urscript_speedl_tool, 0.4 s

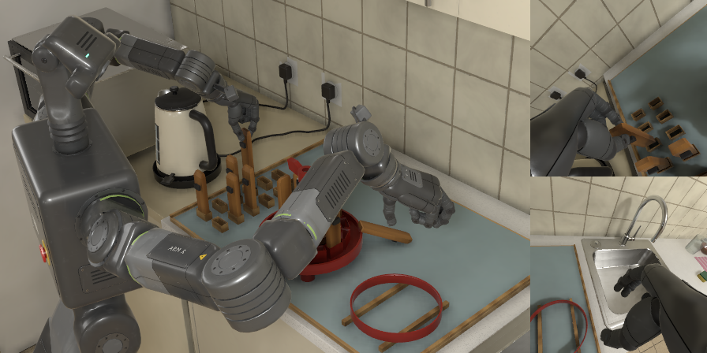R 195 870 1217, 0 97 26, 100 0 -2, 59, tips 15 10 125, 23 84 125, 6 83 126, -10 40 66, -22 39 59. L -114 1003 1775, 1 100 0, -77 1 -64, 0, tips 15 -37 124, 17 -58 125, 7 -44 66, -10 -41 58, -21 -40 53. Base. Camera 1186, -4 53 84, 100 7 0

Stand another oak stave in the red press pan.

speedl(in_tool([0.000, -0.001, 0.000, 0.00, 0.00, 0.00]), a=5) # right
rq_move(100) # right
set_thumb([0.000, 0.000, 0.000]) # right
set_index([0.000, 0.000, 0.000]) # right
set_middle([0.000, 0.000, 0.000]) # right
set_ring([0.000, 0.000, 0.000]) # right
set_little([0.000, 0.000, 0.000]) # right
speedl(in_tool([0.105, 0.054, -0.179, 0.01, 0.01, 0.24]), a=5) # left
rq_move(255) # left
set_thumb([0.000, 0.000, 0.000]) # left
set_index([-0.003, -0.002, 0.001]) # left
set_middle([0.000, -0.003, -0.006]) # left
set_ring([-0.002, -0.002, -0.003]) # left
set_little([-0.001, -0.002, -0.004]) # left
set_base([0.000, 0.000, 0.000])
